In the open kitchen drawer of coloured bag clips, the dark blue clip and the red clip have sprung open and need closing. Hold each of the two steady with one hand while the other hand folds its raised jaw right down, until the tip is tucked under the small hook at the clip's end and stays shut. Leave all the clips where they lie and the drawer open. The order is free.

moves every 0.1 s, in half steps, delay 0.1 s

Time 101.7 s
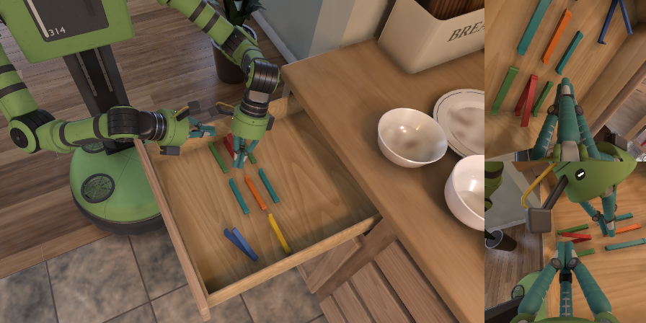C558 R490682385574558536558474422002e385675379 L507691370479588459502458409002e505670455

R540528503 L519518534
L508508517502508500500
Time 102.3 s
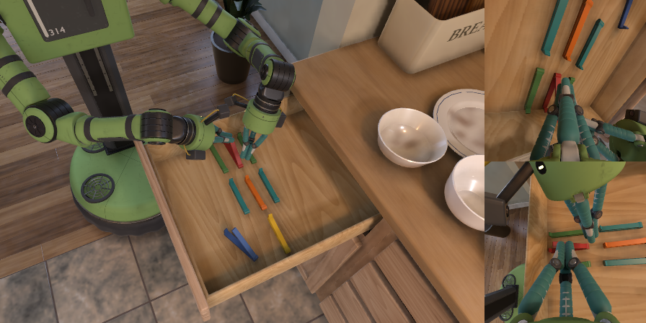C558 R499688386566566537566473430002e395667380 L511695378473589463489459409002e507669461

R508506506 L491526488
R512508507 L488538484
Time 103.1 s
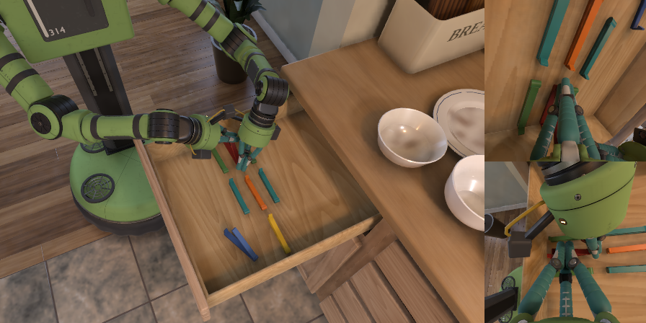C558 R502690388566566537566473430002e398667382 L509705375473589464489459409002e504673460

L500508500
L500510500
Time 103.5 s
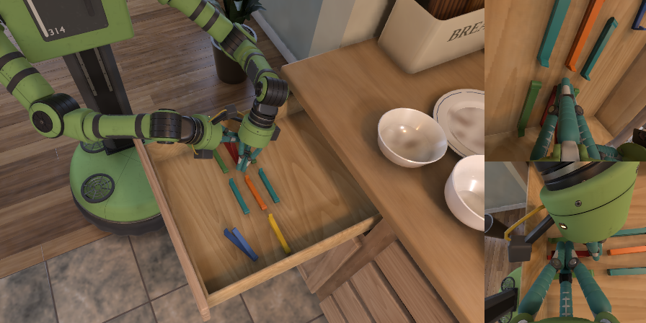C558 R503691388566566537566473430002e399666383 L509705375473589463489459409002e504673460

hold
hold
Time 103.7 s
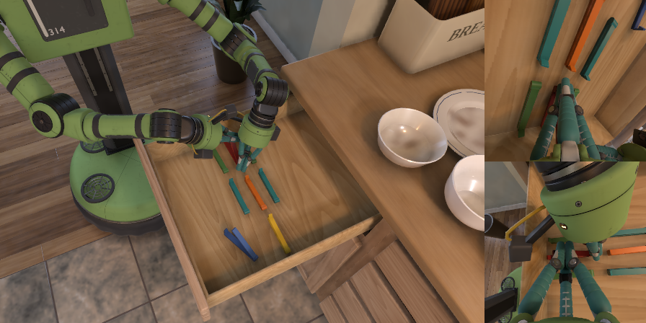C558 R503691388566566537566473430002e399666383 L509705375473589463489459409002e504673460

hold
R502502500
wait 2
R499522504 L500510500
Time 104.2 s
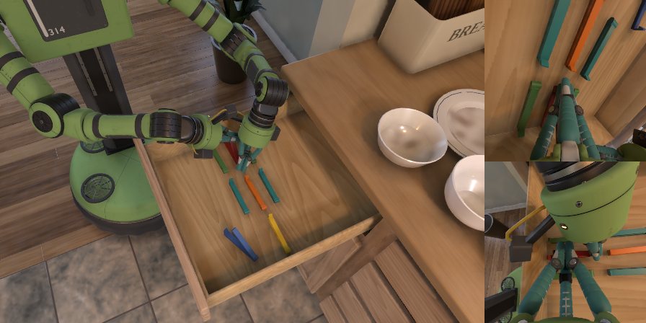C558 R503691388566566537566473430002e399666383 L509705375473589463489459409002e504673460

R495542512 L500508500
R492558516
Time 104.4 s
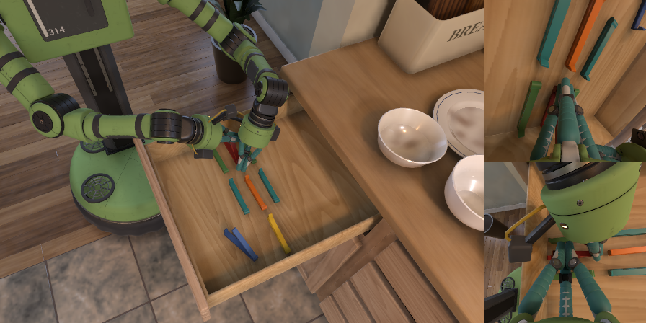C558 R503692389566566537566473430002e399666383 L509705375473589463489459409002e504673460

R492558516
R494546508
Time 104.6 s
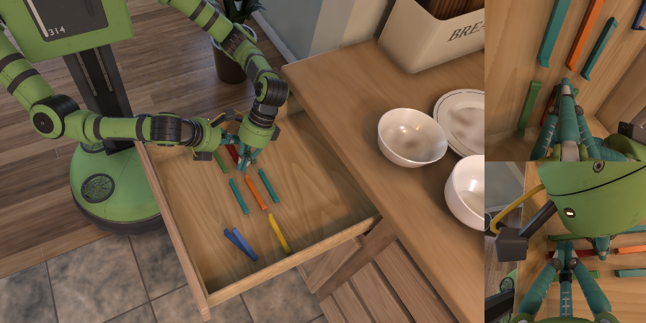C558 R502697390566566537566473430002e398669384 L509705375473589463489459409002e504673460

R498536500
R501530498
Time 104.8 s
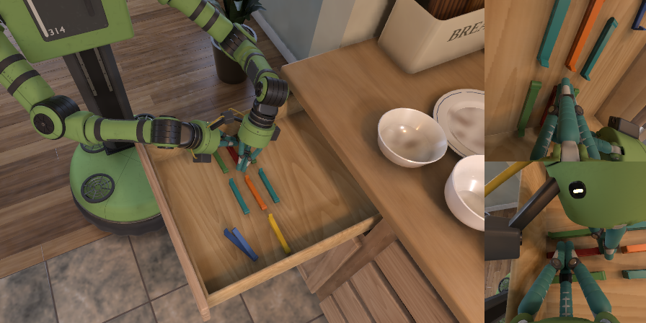C558 R502701391566566537566473430002e396671385 L509705375473589463489459409002e504673460

R501526498
hold
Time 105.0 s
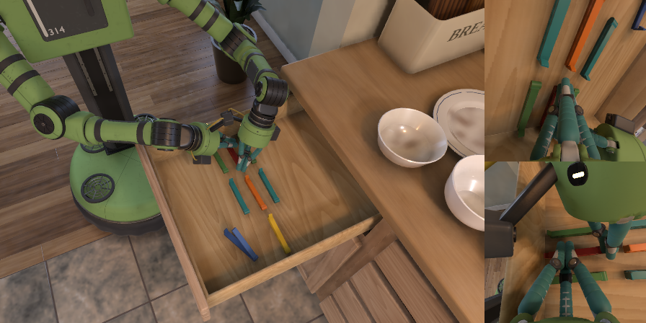C558 R502702391566565537566473430002e396671385 L509705375473589463489459409002e504673460

R501520496
hold
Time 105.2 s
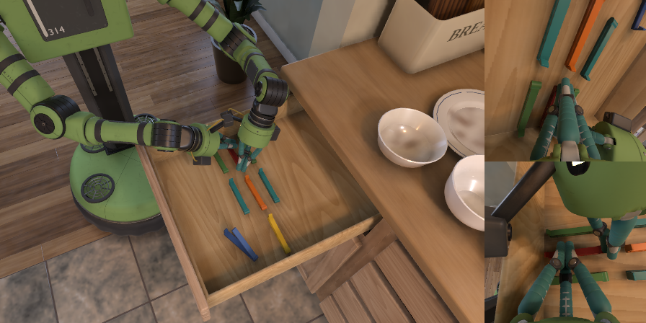C558 R502703391566565537566473430002e396671386 L509705375473589463489459409002e504673460

hold
R501500498 L500500500
R501484496 L499490502
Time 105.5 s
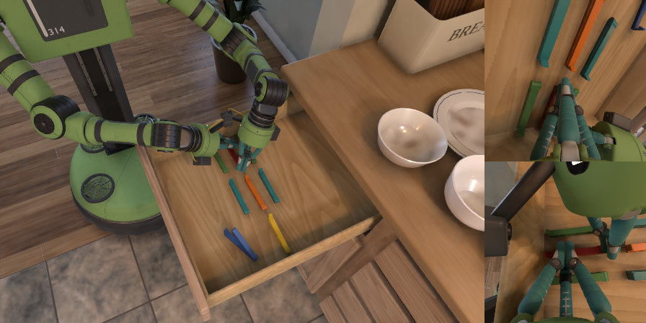C558 R502703391566565537566473430002e396671386 L509705375473589463489459409002e504673460

R496462493 L501470506
R489444488498500500500 L504452507
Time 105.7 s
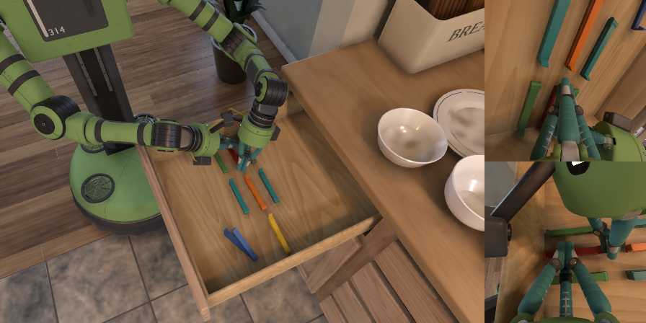C558 R502703391566566537566473430002e396671386 L509705375473589463489459409002e504673460

R488448478489498499500 L507454494495504495500
R491466463481498498500 L506470476492508492500
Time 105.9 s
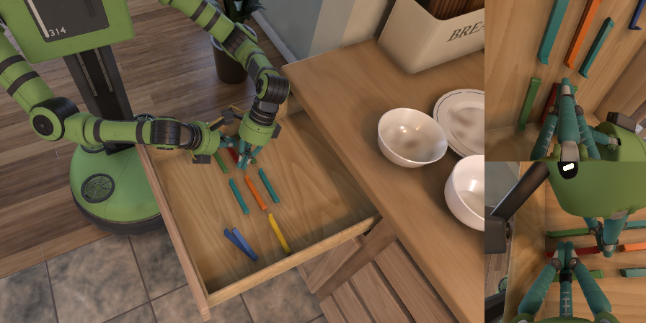C558 R501699390566566536566473430002e396670384 L509702375473589463489459409002e505672460

R496480443468498497500 L509486454488514484500
R499486430463498499500 L512492439485516481500
